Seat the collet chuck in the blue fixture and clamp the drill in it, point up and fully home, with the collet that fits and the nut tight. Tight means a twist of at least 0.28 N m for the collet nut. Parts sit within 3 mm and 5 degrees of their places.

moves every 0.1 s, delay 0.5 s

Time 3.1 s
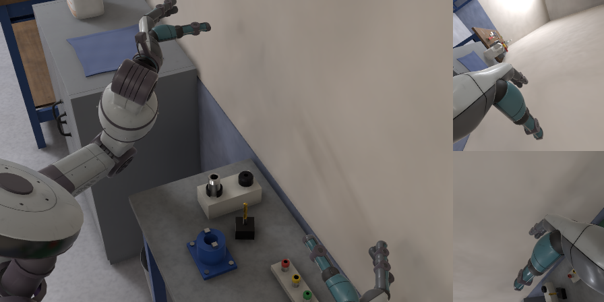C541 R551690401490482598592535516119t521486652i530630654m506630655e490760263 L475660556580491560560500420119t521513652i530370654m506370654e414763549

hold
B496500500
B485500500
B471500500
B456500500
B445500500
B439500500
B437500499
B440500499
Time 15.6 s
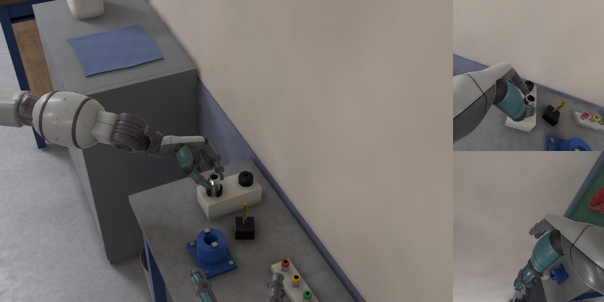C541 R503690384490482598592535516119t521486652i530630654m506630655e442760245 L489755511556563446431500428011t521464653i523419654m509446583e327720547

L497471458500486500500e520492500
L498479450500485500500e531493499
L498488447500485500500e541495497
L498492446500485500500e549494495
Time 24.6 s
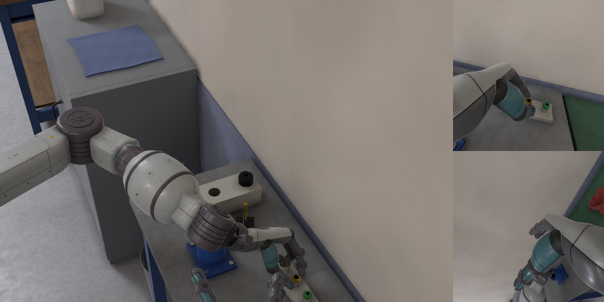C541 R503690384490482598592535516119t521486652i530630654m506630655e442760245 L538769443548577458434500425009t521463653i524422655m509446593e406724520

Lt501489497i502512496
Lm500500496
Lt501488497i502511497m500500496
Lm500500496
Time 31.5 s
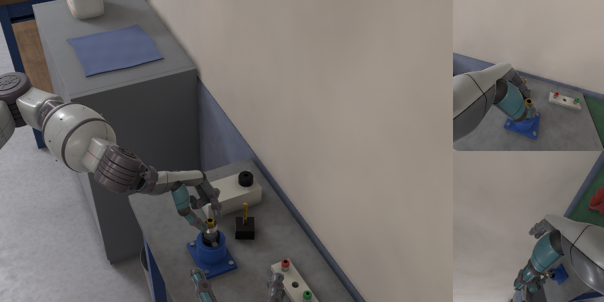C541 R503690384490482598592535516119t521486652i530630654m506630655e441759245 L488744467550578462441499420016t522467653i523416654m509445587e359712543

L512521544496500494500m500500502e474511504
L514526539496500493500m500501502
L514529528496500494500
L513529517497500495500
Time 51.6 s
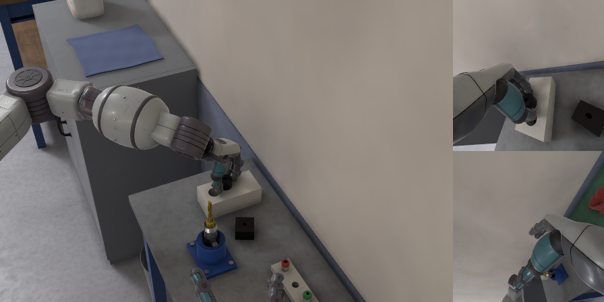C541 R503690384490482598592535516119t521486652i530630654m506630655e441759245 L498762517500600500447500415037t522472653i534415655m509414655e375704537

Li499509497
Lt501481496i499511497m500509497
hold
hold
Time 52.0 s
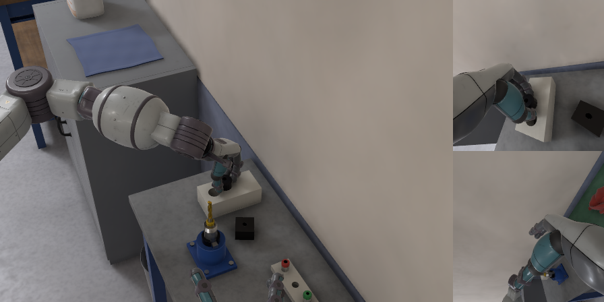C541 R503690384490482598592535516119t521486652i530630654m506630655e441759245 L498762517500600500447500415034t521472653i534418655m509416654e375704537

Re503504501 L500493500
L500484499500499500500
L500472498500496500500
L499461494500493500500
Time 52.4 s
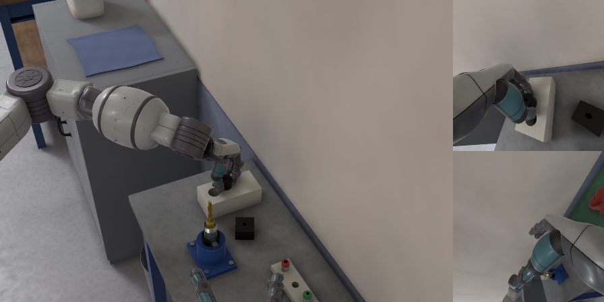C541 R503690384490482598592535516119t521486652i530630654m506630655e441759245 L498762517500600500447500415032t522470653i534418655m509416654e375704538

L497454487500491500500e511479492
L497452480500490500500e515475489
L496454471500489501500e517474487
L494459465500489501500
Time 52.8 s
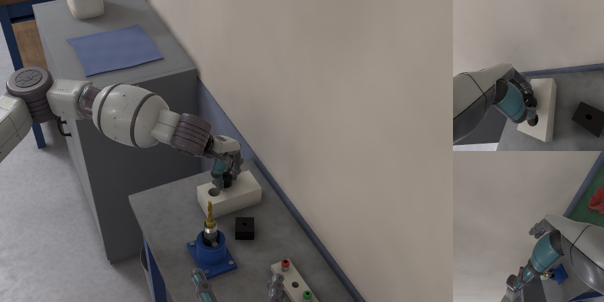C541 R504690384490483598592535516119t521486652i530630654m506630655e442760245 L498756517500600500450500414032t522470653i535418655m509416654e376703537

L494464458500489501500e523476482
L493469454500489501500e521467479
L492475451500489501500e522465476
L491478449500489501500e521464474
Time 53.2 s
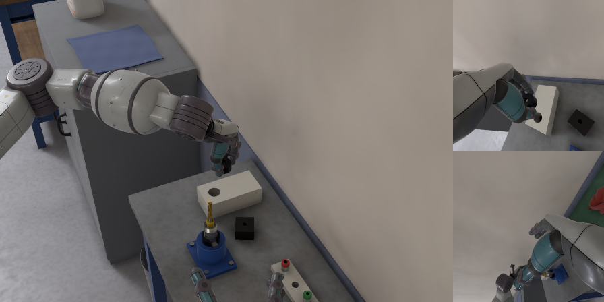C541 R503690384490482598592535516119t521486652i530630654m506630655e442760245 L496737509500600499462499407032t521470653i535418655m509416654e381694533

L491485447500489502500e522467472
L491490448500489501500e521465469
L493500456500490501500e519476474
L494509467500493501500e514481479
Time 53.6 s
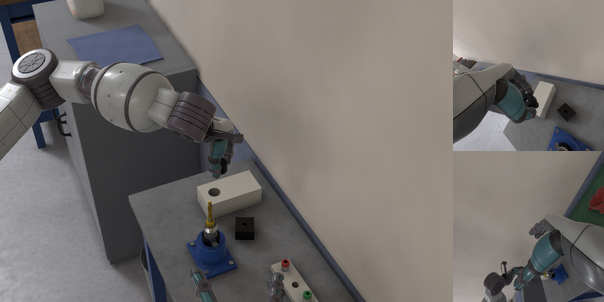C541 R503690384490482598592535516119t521486652i530630654m506630655e442760246 L493724491501600499477500403032t521470653i535418655m509416654e389682526

L497516482499496501500e507487487
L499515494e502493494
L500510499
L500505500t503481495
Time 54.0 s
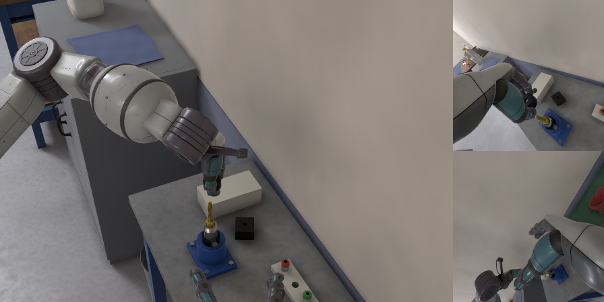C541 R503690384490482598592535516119t521486652i530630654m506630655e442760246 L490720470501600500493500400032t521470653i535418655m509416654e397670515

L500501500
hold
hold
hold
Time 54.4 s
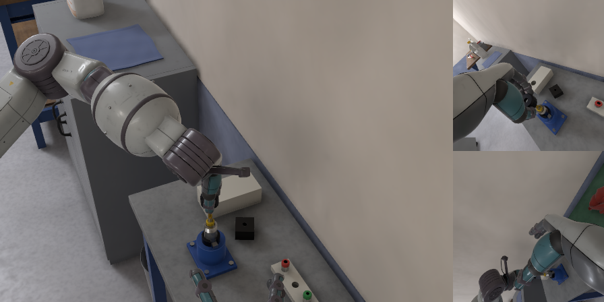C541 R503690384490482598592535516119t521486652i530630654m506630655e442760246 L489726466500600499496499400032t521470653i535418655m509416654e399667511

hold
L500501501501500501500
L499503501
L500505501
L500506501
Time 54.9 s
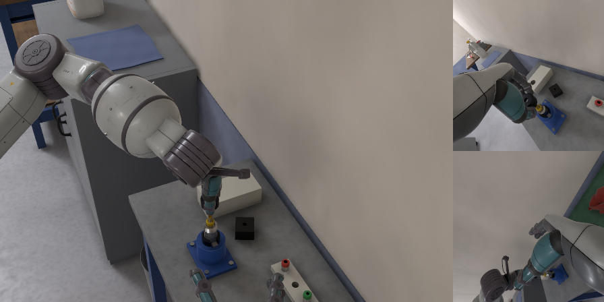C541 R503690384490482598592535516119t521486652i530630654m506630655e442760245 L489726466500600499496499400032t523470653i535418655m509416654e399667511

L500506500
L499505500t501482496
L500505500
L500505500
L500506500
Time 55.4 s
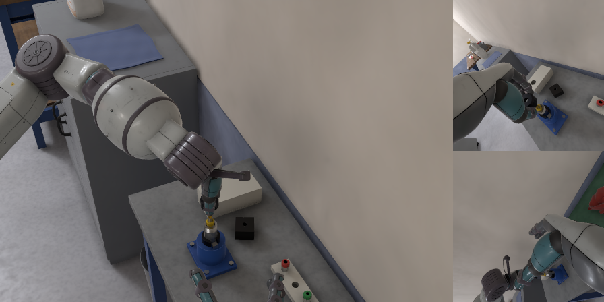C541 R503690384490482598592535516119t521486652i530630654m506630655e442760245 L489728466499600500496500400032t523470653i535418655m509416654e400668511

L500506500
L500506500
L500505500
L500505500
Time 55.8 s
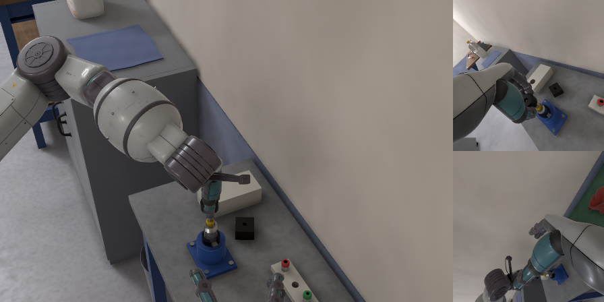C541 R503690384490482598592535516119t521486652i530630654m506630655e442760245 L489730466499600500496500400032t523470653i535418655m509416654e400669512

L500506500
L500506500
L500506500e501499499
L500505499
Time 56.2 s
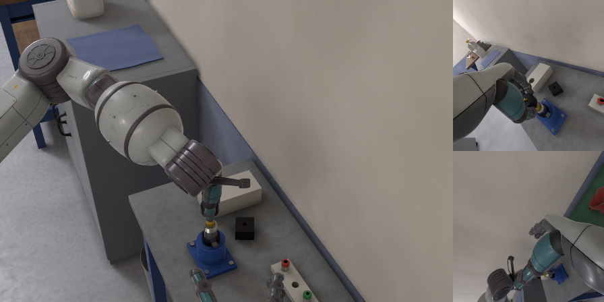C541 R503690384490482598592535516119t521486652i530630654m506630655e442760245 L489733466499600500496500400032t523470653i535418655m509416654e400670512

L500505499
L500505500
L500505500
L500505500
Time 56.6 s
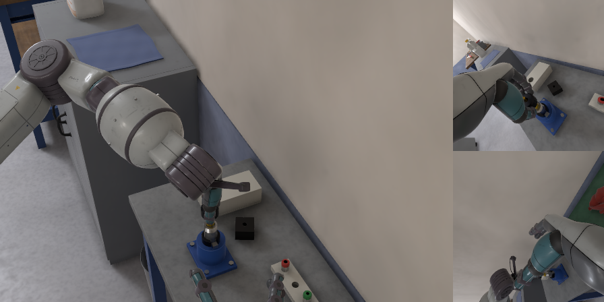C541 R503690384490482598592535516119t521486652i530630654m506630655e442760245 L489735466499600500496500400032t523470653i535418655m509416654e401671512

L499506500
L499506500
L500506500
L501505500
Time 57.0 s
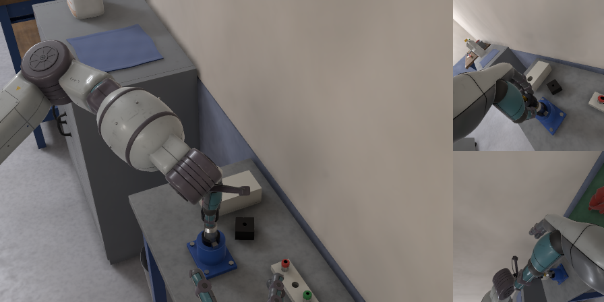C541 R503690384490482598592535516119t521486652i530630654m506630655e442760245 L489738466499600500496500400032t523470653i535418655m509416654e401672512

L500505500
L500506500
L500506500t500481496
L500506500
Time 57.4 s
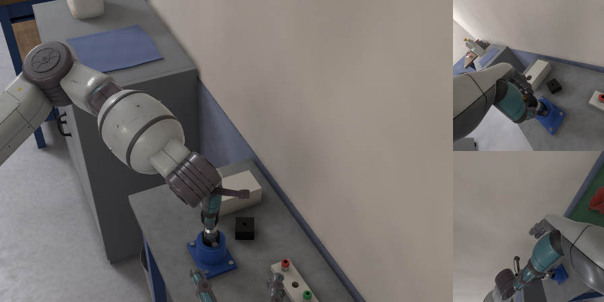C541 R503690384490482598592535516119t521486652i530630654m506630655e442760245 L489740466499600500496500400032t523470653i535418655m509416654e402673513

L500505500
L500505500
L499504499
L500499500
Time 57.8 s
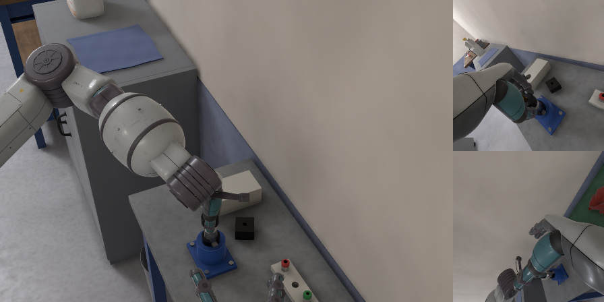C541 R503690384490482598592535516119t521486652i530630654m506630655e442760245 L489743466499600500496500400032t523470653i535418655m509416654e402675513

L500499500
hold
hold
hold
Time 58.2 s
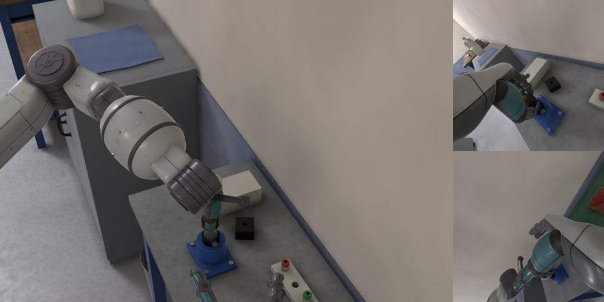C541 R503690384490482598592535516119t521486652i530630654m506630655e442760245 L489744466499600500496500400032t522470653i535418655m509416654e402675513

hold
L499500499500508500500
L499500499500519499500
L499500499500533499500e475502520
L499500500500544500500
L498500500500551500500e457511533
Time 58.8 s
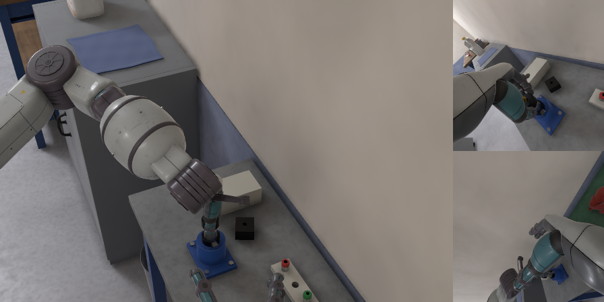C541 R503690384490482598592535516119t521486652i530630654m506630655e442760245 L489744466499600500496500400032t522470653i535418655m509416654e402675513

L498500500499552499500e453515534
L498500500498552499500
L498500500498551499500e456523529
L499500500499548499500
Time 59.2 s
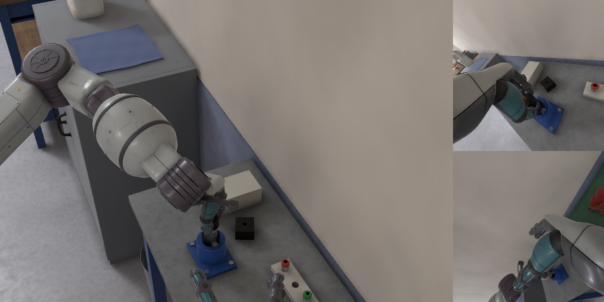C541 R503690384490482598592535516119t521486652i530630654m506630655e442760245 L489744466499600501463500407032t522470653i535418655m509416654e394677521

L499500500499544499500e472519517
L499500501498541499500
L499500501498539499500
L499500501498539500500e494516506
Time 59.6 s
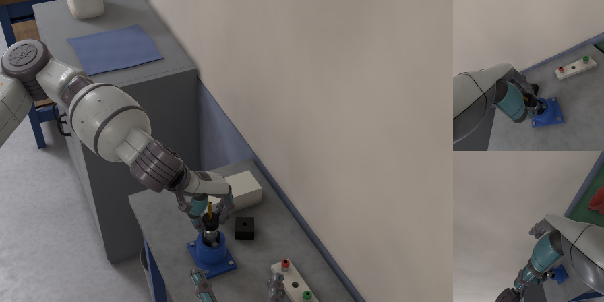C541 R503690384490482598592535516119t521486652i530630654m506630655e442760245 L489745466498600501410499456032t522470653i535418655m509416654e376684533

L499500501499538500500
L500500500499538500500
L500500500499536500500
L500500500499528500500
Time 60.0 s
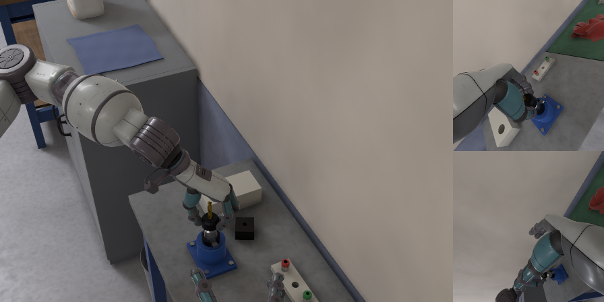C541 R503690384490482598592535516119t521486652i530630654m506630655e442760245 L488745466499600501401499517032t522470653i535418655m509416654e369691538

L500499500499520501500e513508496
L500499500499516501500
L500500500500515500500
L500499500500514500500
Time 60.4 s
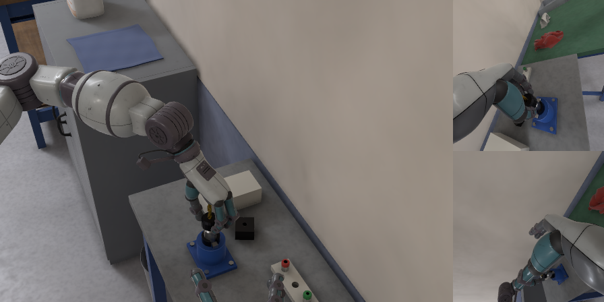C541 R503690384490483598592535516119t521486652i530630654m506630655e442760245 L488745466500600501425499566032t522470653i535418655m509416654e372698538

L500500500500514501500e512502495
L500500500500513501500
L500499500500511500500
L500499500500508500500
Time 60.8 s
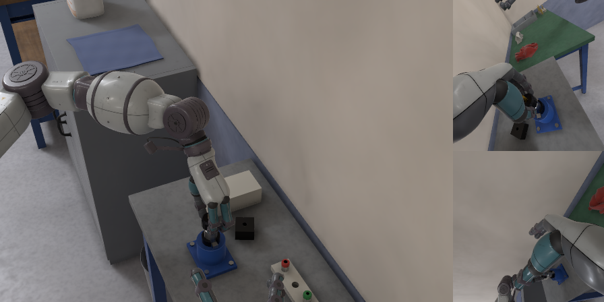C541 R503690384490482598592535516119t521486652i530630654m506630655e442760245 L488745466500600500447500585032t522470653i535418655m509416654e376701537

L500500500500506500500
L500500500500505500500
L500499500500506501500
L500499500500505501500
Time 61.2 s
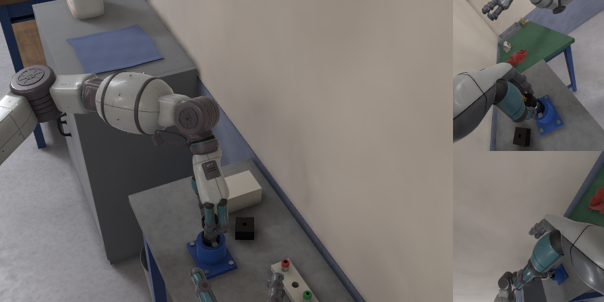C541 R503690384490482598592535516119t521486652i530630654m506630655e442760245 L488745466500600500465500594032t522470653i535418655m509416654e381703535

L500500500500503500500
hold
hold
hold
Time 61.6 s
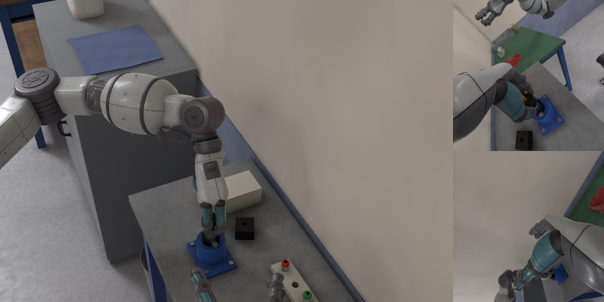C541 R503690384490482598592535516119t521486652i530630654m506630655e442760245 L488745466500600500473500596032t522470653i535418655m509416654e383704534

L500500500500499500500t501487497i498507498m500506498
L500500500500497500500t500496499i499502499m500502499
L500500500500490500500t500501500i500499500m500499500e491496504
L500500500500482500500
